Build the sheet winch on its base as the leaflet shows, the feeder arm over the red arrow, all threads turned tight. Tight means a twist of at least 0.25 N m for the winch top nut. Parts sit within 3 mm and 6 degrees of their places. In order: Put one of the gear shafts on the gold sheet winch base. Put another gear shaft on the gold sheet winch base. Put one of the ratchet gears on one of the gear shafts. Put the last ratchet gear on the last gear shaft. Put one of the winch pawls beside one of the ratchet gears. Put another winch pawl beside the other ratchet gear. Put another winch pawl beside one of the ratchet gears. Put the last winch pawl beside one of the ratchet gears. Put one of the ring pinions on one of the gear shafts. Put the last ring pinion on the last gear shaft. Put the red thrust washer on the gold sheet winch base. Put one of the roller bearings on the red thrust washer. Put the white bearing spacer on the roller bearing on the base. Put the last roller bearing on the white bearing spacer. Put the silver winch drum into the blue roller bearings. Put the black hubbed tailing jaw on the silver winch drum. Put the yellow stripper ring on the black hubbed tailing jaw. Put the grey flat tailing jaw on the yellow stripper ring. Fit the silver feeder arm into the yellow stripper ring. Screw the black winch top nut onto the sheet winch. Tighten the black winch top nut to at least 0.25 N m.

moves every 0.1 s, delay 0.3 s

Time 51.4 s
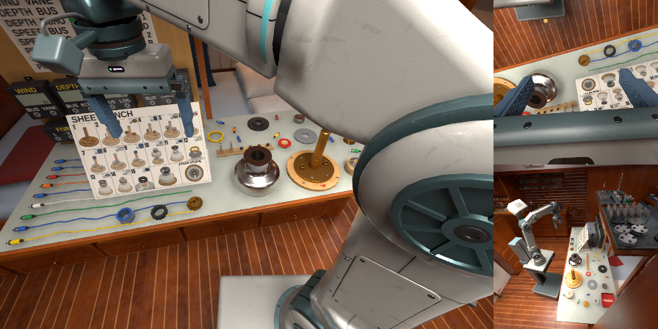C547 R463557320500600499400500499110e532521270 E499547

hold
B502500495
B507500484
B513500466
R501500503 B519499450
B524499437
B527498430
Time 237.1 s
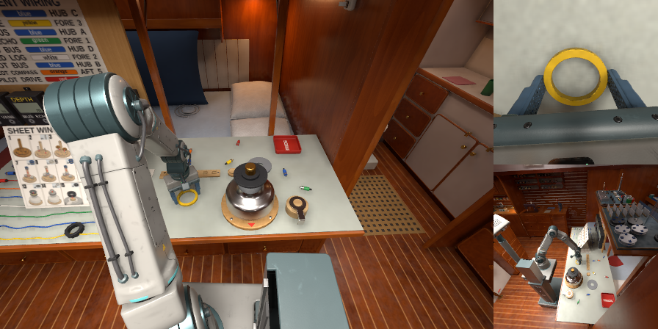C543 R444664376500600500415500447079e448539318 E411543

R526454497
R529454497
R529454496
R529455496
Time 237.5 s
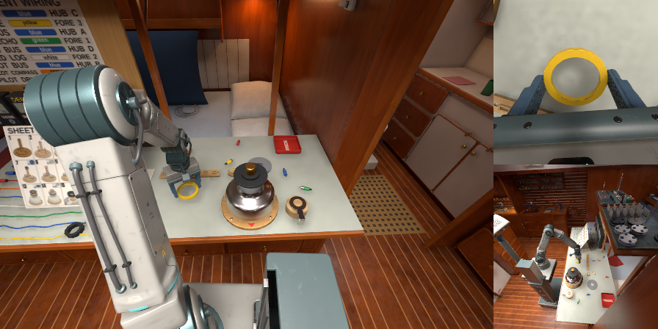C543 R448651376500600500415500447079e453533309 E411543

R529455496
R529455496
R532457496
R537463495500500499500
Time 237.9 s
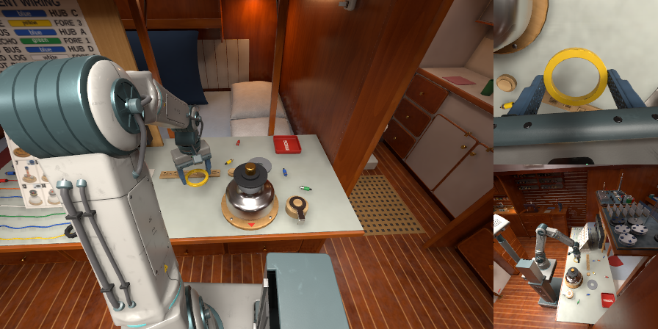C543 R460631374499600500415500447079e460527298 E411543

R543472495
R548481494
R551489494
R552495493
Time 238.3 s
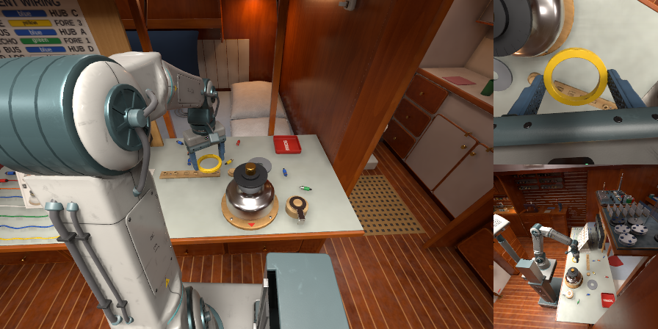C543 R474614372500600500416500446079e465525289 E411543

R545504494
R534514496
R521521498
R510524499
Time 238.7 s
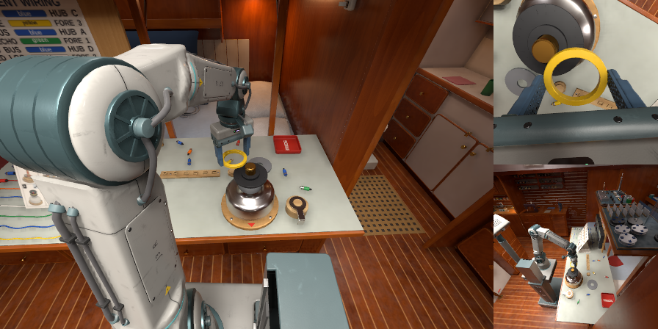C543 R495608370500600500415500447079e469524289 E411543

R503520499
R500510500
hold
hold
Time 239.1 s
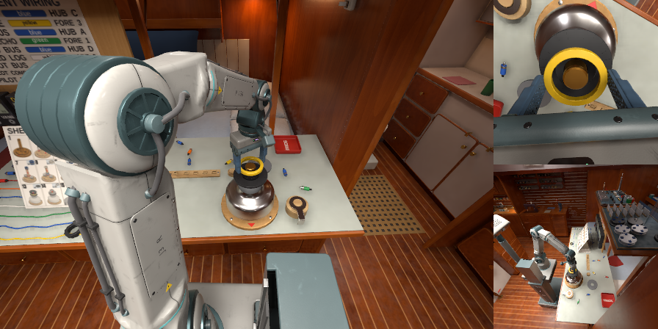C543 R505615368500600500415500447079e470526293 E411543

R499501500
R499503500
R499505500
R500506500
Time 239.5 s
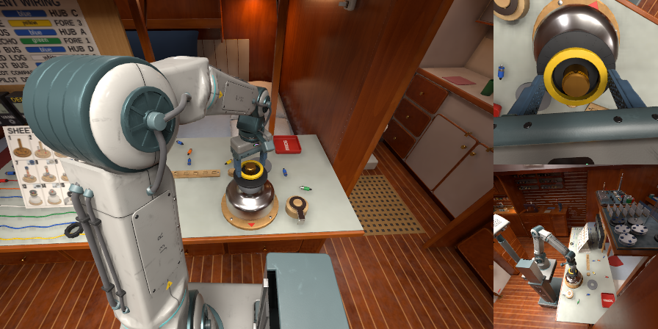C543 R505618368500600500415500447079e470526294 E411543

R500506500
R500505500
R500505500
R500504500
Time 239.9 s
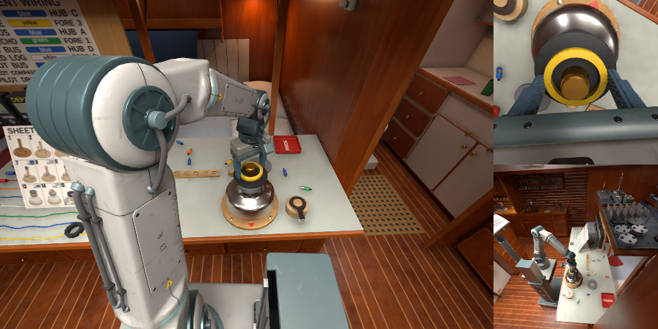C543 R505620368500600500415500447079e470526295 E411543

hold
hold
R500501500500500500531
hold
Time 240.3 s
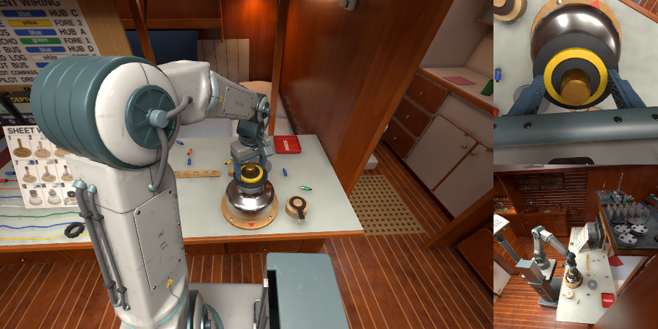C543 R505622368500600500415500447079e470526296 E411543

hold
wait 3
R498484504
R496472512
R492481529
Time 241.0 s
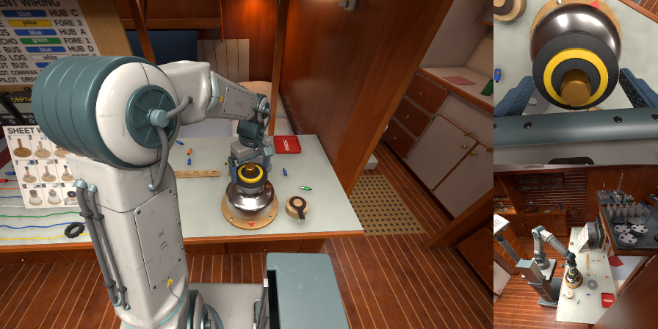C543 R505622369500600500415500447110e470526296 E411543

R488501544
R487515554e497519547
R489520554e499523548
R496525551
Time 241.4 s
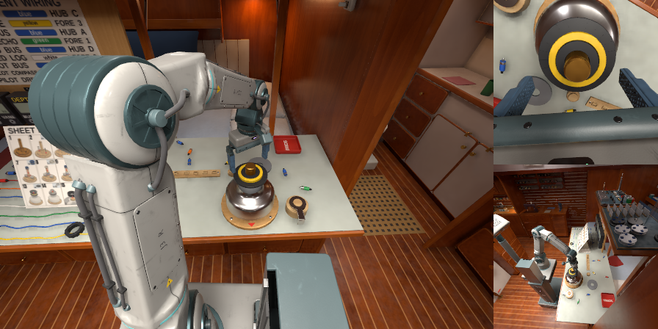C543 R503615374500600500415500447110e469527298 E411543

R501529549
R509534546
R515537542
R520539539
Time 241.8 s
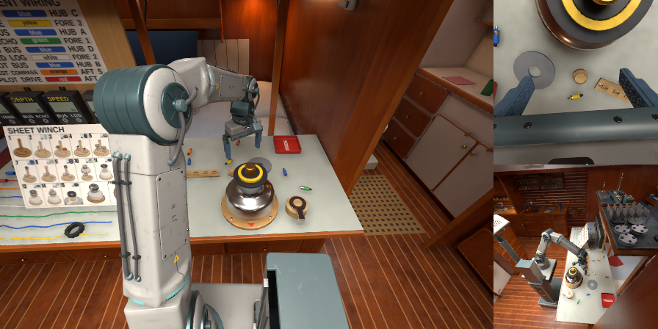C543 R499622396500600500416500446110e468536318 E411543

R521539537
R521539535
R520537531
R514534522
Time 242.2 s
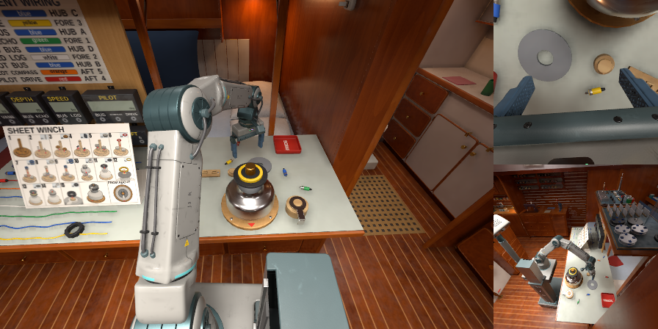C543 R504637414500600499416500446110e472551336 E411543

R507528512
R503516504
hold
hold
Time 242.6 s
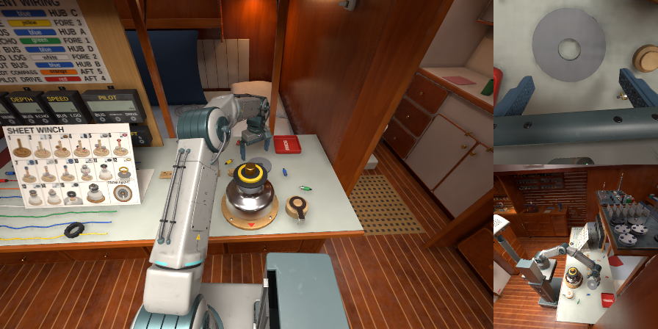C543 R511653426500600499416499446110e478568348 E411543

hold
R500510500
R500520500
R501521499
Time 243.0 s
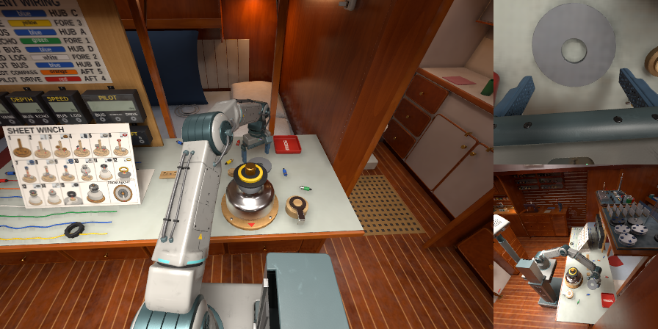C543 R512657427500600500416500446110e479571350 E411543

R502513497
R503505494
R504501493
R503500495
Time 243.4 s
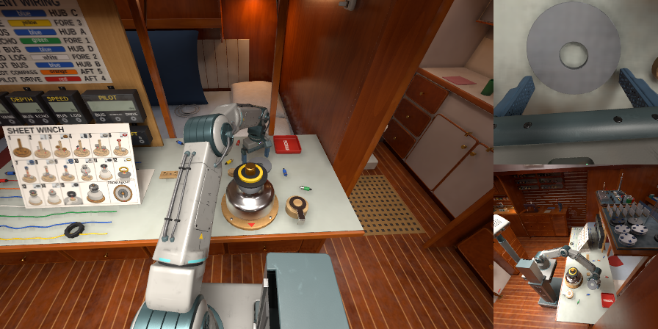C543 R512663427500600500416500446110e479573351 E411543

hold
hold
hold
R500500500500500500493
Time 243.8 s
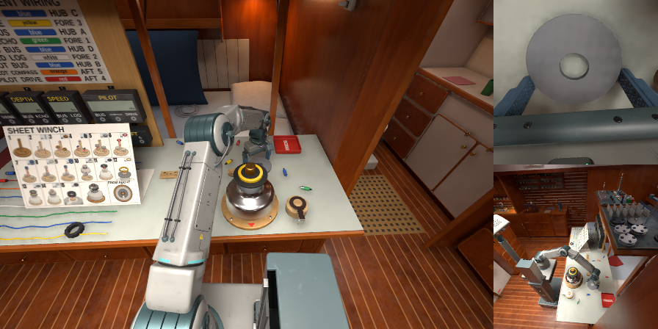C543 R514665425500600500416500446110e480572350 E411543

hold
hold
hold
R500491499
R500476497
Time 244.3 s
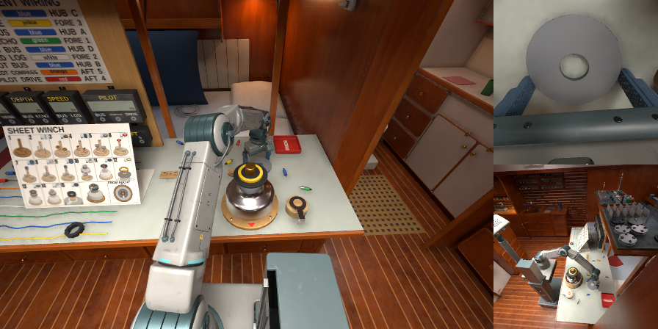C543 R514665425500600500416500446109e480572350 E411543

R499461492
R496455483
R495452477
R494452475
R495452475
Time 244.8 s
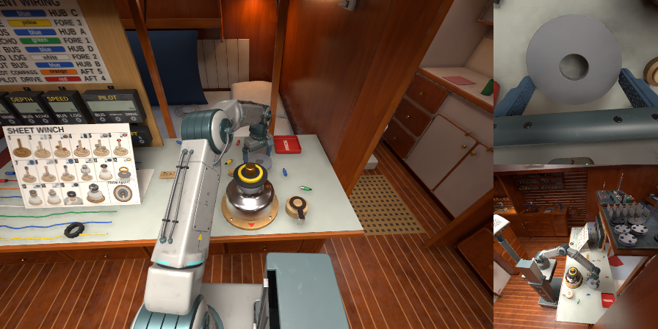C543 R513656423500600500416500446109e479567347 E411543

R495453475
R494452475
R494452475
R494455472
